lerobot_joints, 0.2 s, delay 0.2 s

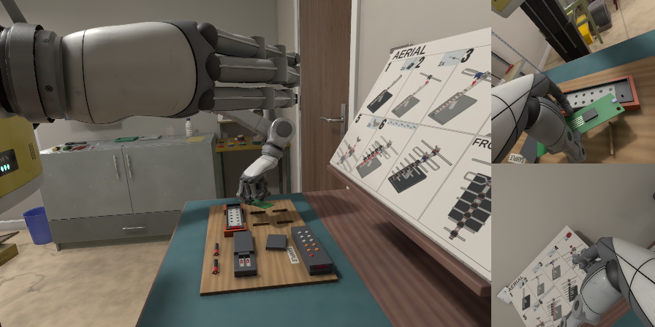R joints 6 46 38 138 -121 68 -84, 504 -327 425, 67 73 -14, 74 -68 1, 104, tips 9 -10 133, 25 112 135, 7 113 135, -11 113 131. L joints 85 34 -118 47 -33 87 32, 647 172 69, 4 -1 -100, 94 34 4, 16, tips 16 -28 122, 18 -74 123, 7 -47 73, -11 -45 65. Torso joints 845. Base. Camera 448 -627 410, 21 95 -25, 97 -23 -6
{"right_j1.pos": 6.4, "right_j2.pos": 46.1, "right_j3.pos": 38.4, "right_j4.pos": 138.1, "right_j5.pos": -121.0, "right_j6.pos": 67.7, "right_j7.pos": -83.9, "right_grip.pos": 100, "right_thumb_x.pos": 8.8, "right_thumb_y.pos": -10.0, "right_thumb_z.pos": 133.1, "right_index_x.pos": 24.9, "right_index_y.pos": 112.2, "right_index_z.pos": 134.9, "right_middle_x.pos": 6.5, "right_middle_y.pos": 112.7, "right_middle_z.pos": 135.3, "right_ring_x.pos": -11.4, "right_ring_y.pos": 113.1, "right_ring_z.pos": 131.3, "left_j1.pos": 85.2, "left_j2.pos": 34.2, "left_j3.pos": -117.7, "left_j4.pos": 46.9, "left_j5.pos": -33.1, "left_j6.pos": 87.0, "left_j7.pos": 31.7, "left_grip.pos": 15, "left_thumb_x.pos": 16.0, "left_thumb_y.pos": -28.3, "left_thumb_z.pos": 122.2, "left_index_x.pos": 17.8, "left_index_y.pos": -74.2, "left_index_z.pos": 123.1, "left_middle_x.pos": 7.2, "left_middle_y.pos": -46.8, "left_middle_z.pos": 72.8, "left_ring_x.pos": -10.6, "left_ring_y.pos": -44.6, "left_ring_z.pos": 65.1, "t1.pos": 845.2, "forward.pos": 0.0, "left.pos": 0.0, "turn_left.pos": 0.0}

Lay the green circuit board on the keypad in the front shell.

{"right_j1.pos": 6.3, "right_j2.pos": 46.1, "right_j3.pos": 38.4, "right_j4.pos": 138.0, "right_j5.pos": -121.0, "right_j6.pos": 67.6, "right_j7.pos": -84.1, "right_grip.pos": 100, "right_thumb_x.pos": 8.8, "right_thumb_y.pos": -9.9, "right_thumb_z.pos": 133.1, "right_index_x.pos": 24.9, "right_index_y.pos": 112.2, "right_index_z.pos": 134.9, "right_middle_x.pos": 6.5, "right_middle_y.pos": 112.7, "right_middle_z.pos": 135.4, "right_ring_x.pos": -11.4, "right_ring_y.pos": 113.0, "right_ring_z.pos": 131.4, "left_j1.pos": 79.0, "left_j2.pos": 50.7, "left_j3.pos": -108.0, "left_j4.pos": 66.8, "left_j5.pos": -23.3, "left_j6.pos": 66.0, "left_j7.pos": 47.8, "left_grip.pos": 1, "left_thumb_x.pos": 16.0, "left_thumb_y.pos": -33.3, "left_thumb_z.pos": 120.9, "left_index_x.pos": 18.3, "left_index_y.pos": -70.1, "left_index_z.pos": 121.8, "left_middle_x.pos": 7.1, "left_middle_y.pos": -46.8, "left_middle_z.pos": 72.7, "left_ring_x.pos": -10.6, "left_ring_y.pos": -44.6, "left_ring_z.pos": 65.0, "t1.pos": 845.2, "forward.pos": 0.1, "left.pos": 0.0, "turn_left.pos": 0.0}
